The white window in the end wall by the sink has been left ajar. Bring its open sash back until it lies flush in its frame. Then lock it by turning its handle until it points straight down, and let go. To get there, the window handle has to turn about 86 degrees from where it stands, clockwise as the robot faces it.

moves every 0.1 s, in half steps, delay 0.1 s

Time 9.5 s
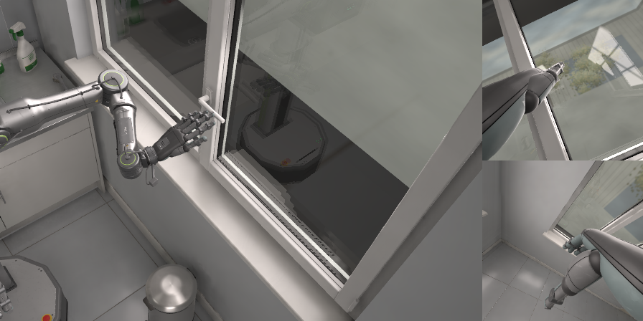C551 R408717344500600500566500425114t518487647i525624648m505625649r485625645l467623622e324716378 L502807512577551538460586468033t566377588i531334621m505317622r479327616l453354601e418798564

L533456531504482535500
R489502503 L526496531503488526500
L520530525502492515500
L513556519
L510572516
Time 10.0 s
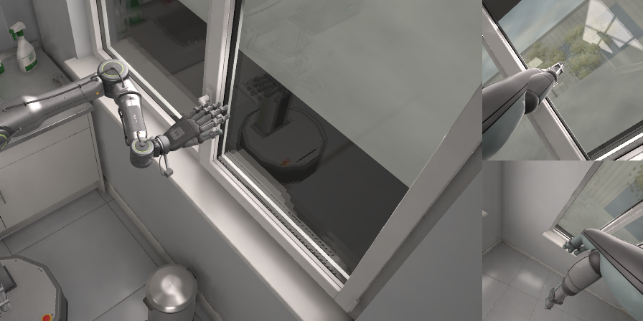C551 R407717344500600500566500425114t518487647i525624648m505625649r485625645l467623622e323716379 L508803517561564547446577465034t566377588i532333620m505317622r479328616l453354601e422783560

L506570521505500504500
L501568530511500512500
L496570541519500520500i497498497m500501500r500502502l500502503
L489574549522498530500m501503504r501505506
R502504509 L486576554526496533500i495497496m501508510r501506508
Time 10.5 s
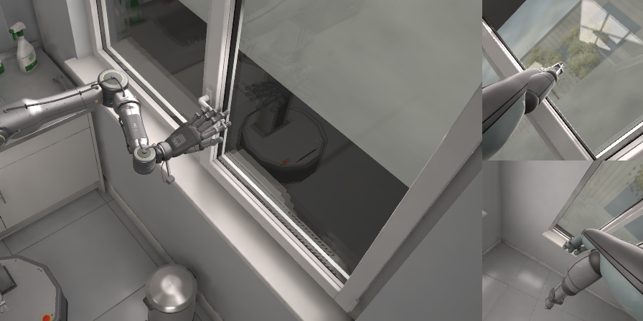C551 R406717343500600500566500425114t518487647i525624648m505625649r485625645l467623622e324716378 L508812520558561554443578475038t566377588i534332619m504309609r478320606l452348593e421795561

L483576557527492535500i496496495m502512517r501510513
L482576561527486535500i497496494m502514519r501512515l500507509
R502500507 L481574563526480533500i498496493m502516520r502513517l501508511
R501498511 L480572567525474528500i498496493m503516522r502514518l501509512
L477572568525470526500i498494491m503519523r503515518l502510512
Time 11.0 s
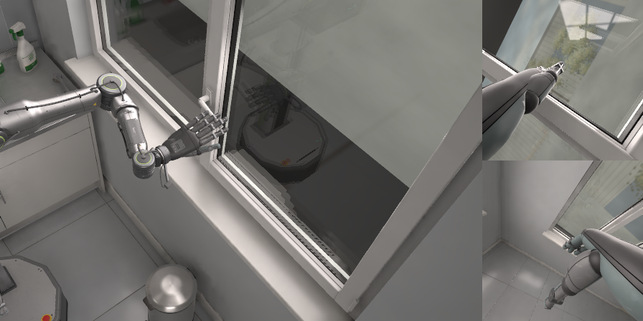C551 R406718343500600500566500425114t518487647i525624648m505625649r485625645l467623622e324716378 L503819528545551573431572491038t566377588i532333620m504308608r478320606l451349594e418801563

L475570570527468523500i498493489m503520524r503516519l502512513
L474568574528466519500i498492488m503523527r503517520l502510511
L469562574527466514500i497490486m503523526r503519521l502508508
L467558576528466511500i496489484m504524527r503520523l500496497
L462552578531468507500i495489483m504526528r504521524l499493493
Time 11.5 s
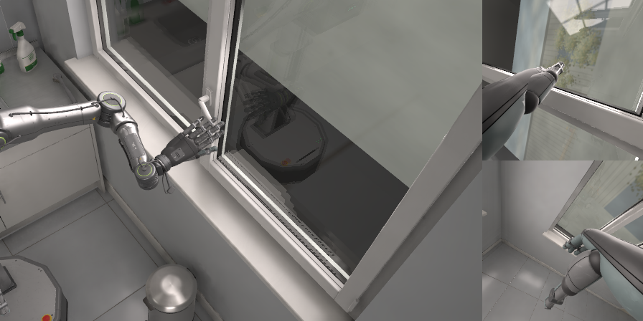C551 R407717343500600500566501425114t518487647i525624648m505625649r485625645l467623622e324716379 L497825537529530591427568501038t566377588i535333619m504310610r478320606l454362610e415820561

L459544580532470504500i493490484m505526528r504522525l499493492
L456536585534472504500i493493487m505523523
L453528586534476504500i499496492m503520519r502522521
L453520588536480507500i503501502m501518516
L450512589537482509500i504503505m501516514r500522520
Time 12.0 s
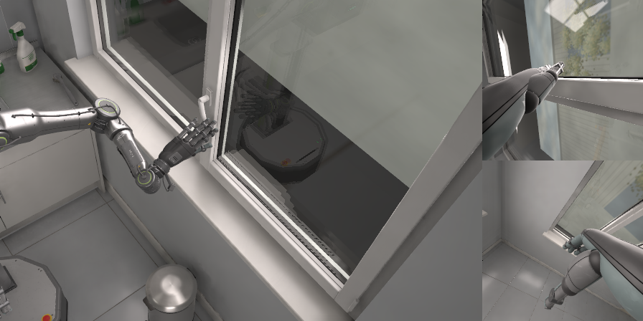C551 R407717343500600500566500425114t518487647i525624648m505625649r485625645l467623622e324716378 L490828549516497599425565514036t566377588i529323607m507323628r481326614l453354601e405832565

L446500590536486513500i503503505m501514513r499521519
L442492589533488516500m501512511r499521519
L442490581525490514500m500512511r499521519
L447490572514492510500
L457496560505492506500i500500499m499512511r498522520
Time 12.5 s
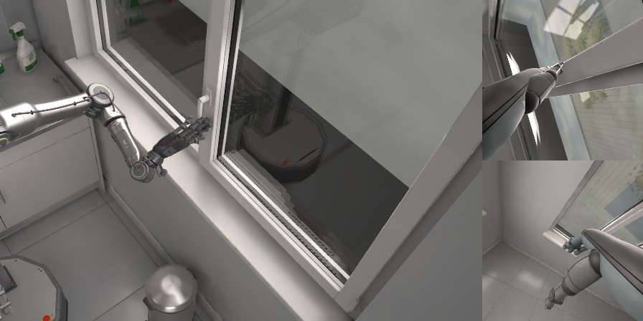C551 R408717343499600500566501425114t518487647i525624648m505625649r485625645l467623622e324717378 L483825559516472595418550529035t566377588i532327613m507320624r481325613l453354601e398822576

R484500512 L461502553496492499500m499512511r498524521
R480498517 Lm499512512r497525522
Li501498498m499513513
Li500498498r497525524
Li500498497
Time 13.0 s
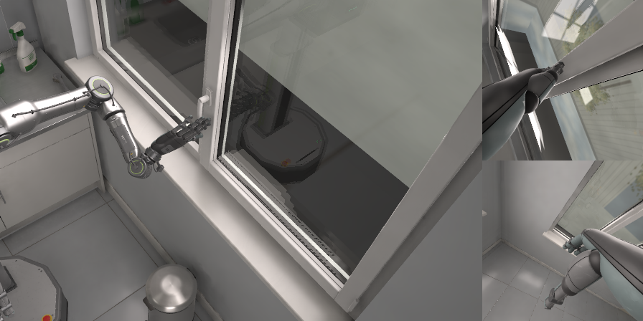C551 R408717343499600500566501425114t518487647i525624648m505625649r485625645l467623622e324716378 L482824560516469594416546529037t566377588i532328615m506315618r480322609l453354601e398817578

L471506539i500499498m499517517r497527526
L476506530m499517518r497529527
L483506514i501498498m499517518r497530528
L493506488m499517518r497531528
L498506458i500498497m499518518r498531528
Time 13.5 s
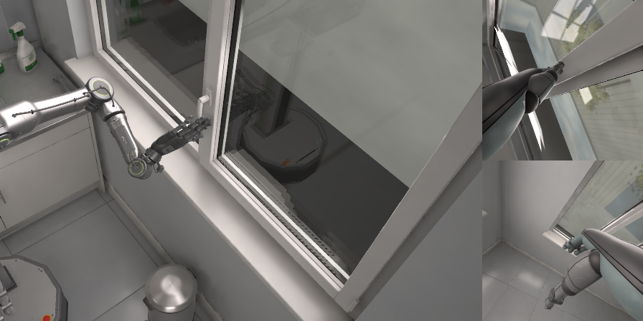C551 R408717344499600500566501425114t518487647i525624648m505625649r485625645l467623622e323716379 L482824559514470594416547528035t566377588i532329615m505319622r479325612l453354601e398821577

L491508426i500499498r498531526
L479508402i500501500m500512511r499528523
L464508383i500501501m500507506r498525518
L456506376m500493494r501518511
R490506491 L455504378m501487488r501486490
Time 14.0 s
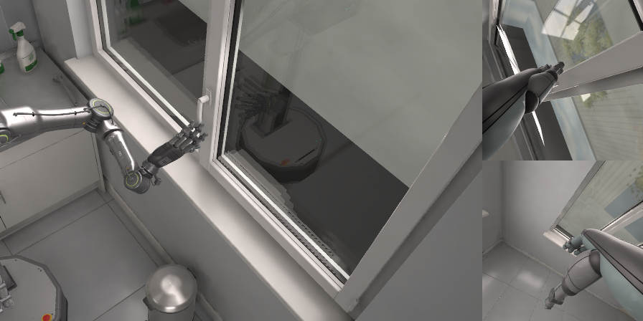C551 R407717346500600500566500425114t518487647i525624648m505625649r485625645l467623622e324716378 L479826545512473596417550525027t566377588i532329615m505335638r477356638l453354601e399838567

L458506396m501487488r502477484
L464504424m500491491r501478484
R493500508 L472502456m500494494r501488490
R491498510 L480500482m500497496r500492492
R489500509 L486498498
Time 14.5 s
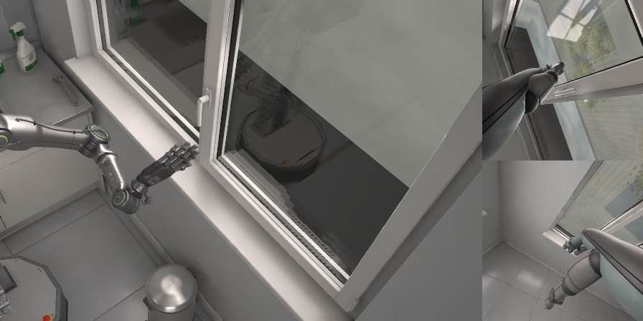C551 R407717344499600500566500425114t518487647i525624648m505625649r485625645l467623622e323716378 L473828526513474596418551525035t566377588i532329615m505318622r479331620l453354601e396857552

Lm500500499r500497496
hold
Lr500500499
R492502500
hold
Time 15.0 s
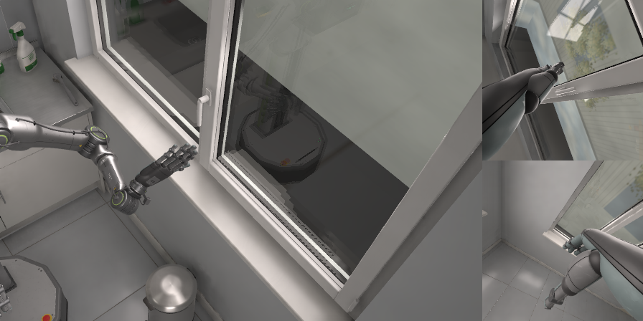C551 R407717344500600500566500425114t518487647i525624648m505625649r485625645l467623622e324717377 L472828526512473596418551525035t566377588i532329615m505318621r479328616l453354601e396858551

hold
L493496502
L493496502
hold
hold
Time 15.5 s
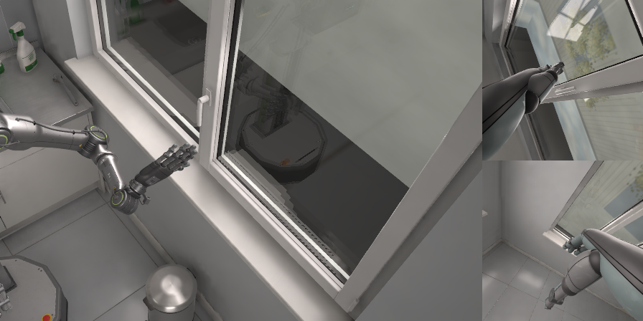C551 R407717344500600500566500425114t518487647i525624648m505625649r485625645l467623622e324716378 L471828527512473596418551525035t566377588i532329615m505318621r479328616l453354601e396858551

hold
hold
hold
hold
hold
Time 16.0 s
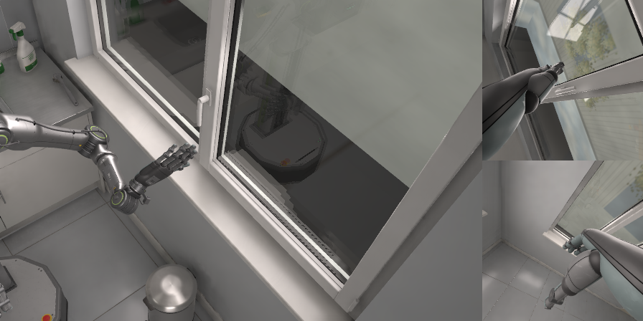C551 R407717344500600500566500425114t518487647i525624648m505625649r485625645l467623622e324716378 L471828527512473596418551525035t566377588i532329615m505318621r479328616l453354601e396858551

hold
hold
hold
hold
hold
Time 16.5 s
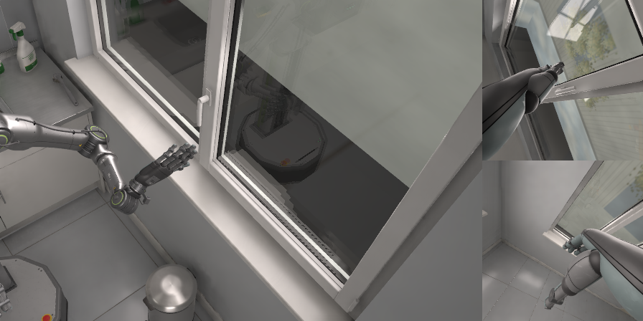C551 R407717344500600500566500425114t518487647i525624648m505625649r485625645l467623622e324716378 L471828527512473596418551525035t566377588i532329615m505318621r479328616l453354601e396858551

done
